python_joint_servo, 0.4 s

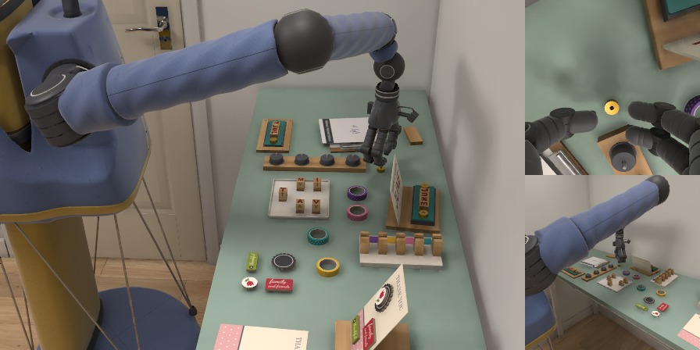R joints 111 14 -115 90 -71 21 -73, 815 18 44, -1 0 -100, -54 -84 0, 32, tips 0 -28 159, 15 26 161, -15 26 160. Torso joints 524. Base. Camera 575 -1553 985, -5 84 -53, 100 3 -4
arm.servo_j([1.946, 0.240, -2.005, 1.563, -1.236, 0.368, -1.265])
arm.gripper.move(0.032)
arm.move_thumb(0.000, -0.028, 0.159)
arm.move_index(0.015, 0.026, 0.161)
arm.move_middle(-0.015, 0.026, 0.160)
torso.move(0.524)
base.move(0.000, 0.000, 0.000)

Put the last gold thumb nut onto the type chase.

arm.servo_j([1.934, 0.239, -2.008, 1.564, -1.230, 0.356, -1.263])
arm.gripper.move(0.031)
base.move(0.000, 0.000, 0.001)
